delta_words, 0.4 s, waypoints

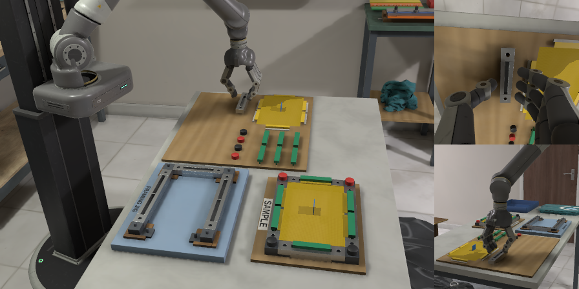R 58 714 1613, 5 100 -1, 98 -5 -21, 39, tips 0 -32 176, 30 30 179, 0 30 178, -30 30 178. Camera 782, -3 50 86, 100 5 0

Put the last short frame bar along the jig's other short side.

R right 1 down 27 near 1 tipaway 0 close 1t500501500i500501500m500501500r500500500
